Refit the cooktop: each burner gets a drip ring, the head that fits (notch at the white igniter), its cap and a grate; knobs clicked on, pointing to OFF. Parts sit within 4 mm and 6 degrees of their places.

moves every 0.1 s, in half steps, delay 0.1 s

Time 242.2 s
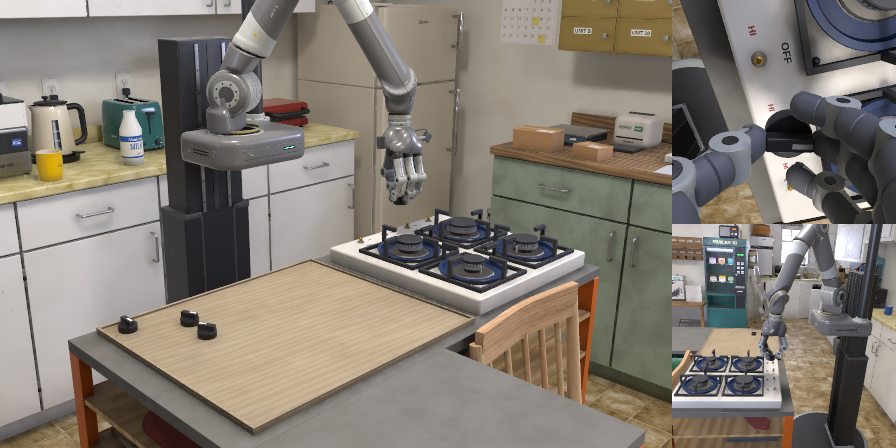C517 R543620722503600495556495417030t500476676i530513676m500530679r470513676e483473726

R517536538500476500500r500501500
R506528513501486498500i500501500
R501514503t500510496
hold
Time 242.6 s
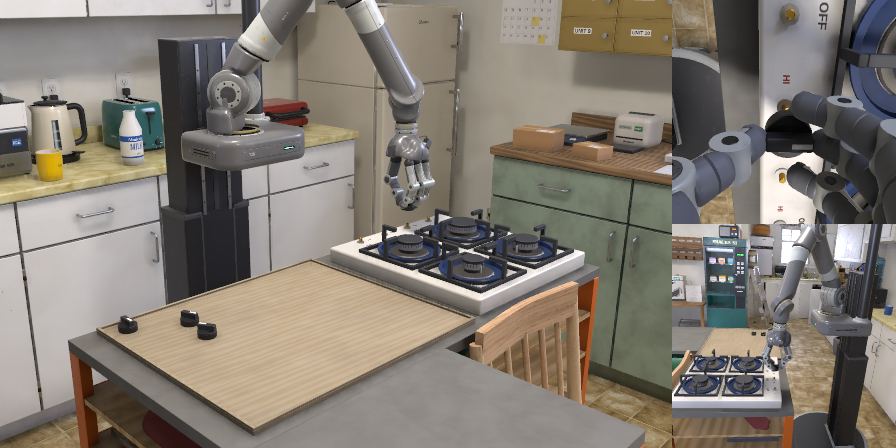C517 R547627730504600496569494428030t500476676i530514676m500530679r470514676e489476727

Rt500511496
Rt500513496i500499500m500481494r500499500
R498508499t500514495m500480493r500498499
R498524499498500499500i500498499
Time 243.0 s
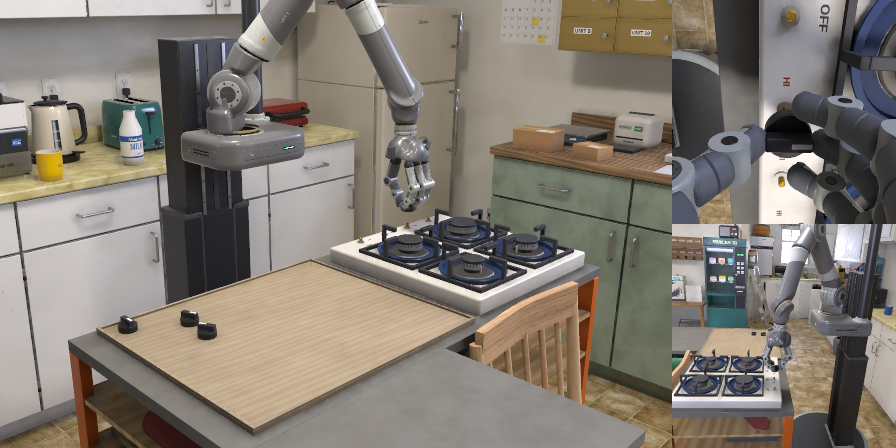C517 R547628730504600496569494428030t500476676i530514676m500529679r470514676e489477727

R499536497498498499500m500479494
R501538498
R501528498
R500514500
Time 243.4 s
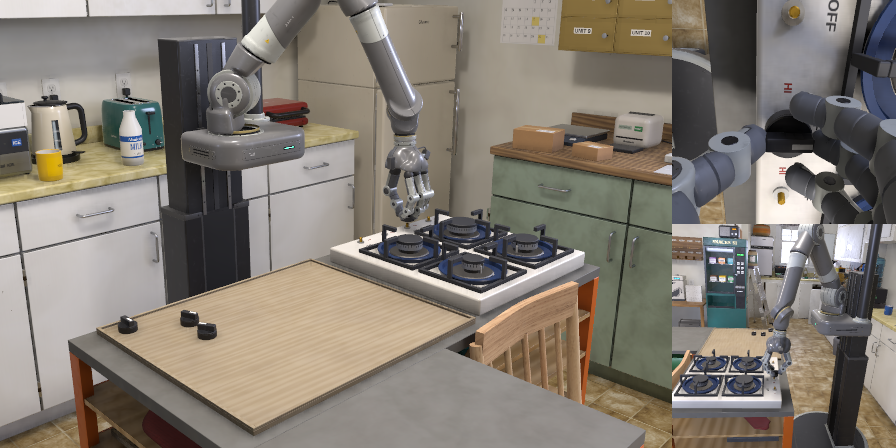C517 R547635729504600496569494428030t500476676i530512675m500530679r470513675e495481728

R499506502
R498506499
R498506499
R500506500
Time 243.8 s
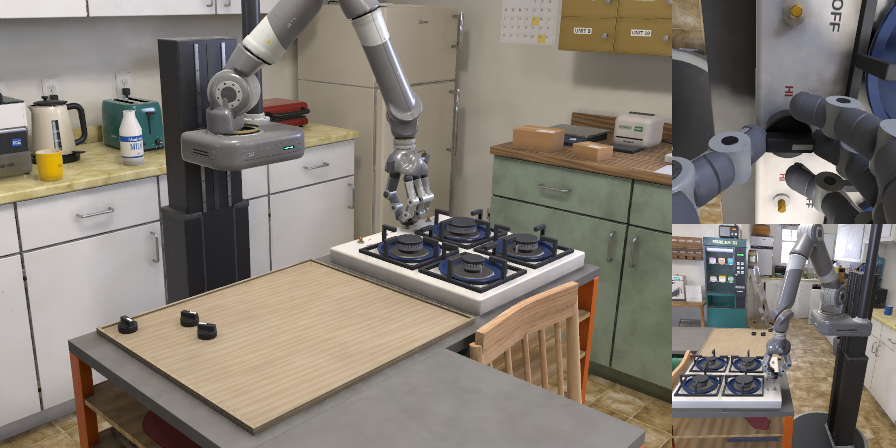C517 R547637729505600495569493428030t500476676i530512675m500530679r470513675e496482728

R500506500
hold
hold
hold
R500506500
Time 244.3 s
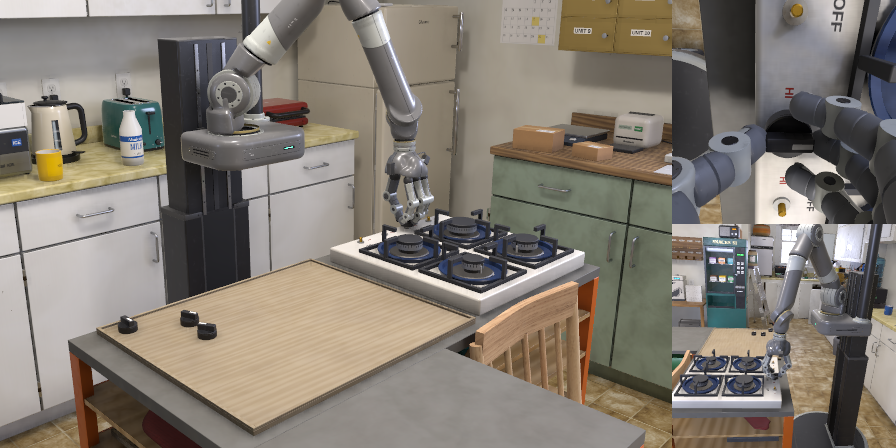C517 R547638729505600495569493428030t500476676i530512675m500530679r470513675e496482728

R500512500
R500516500
R500516500
R500520500m500478493
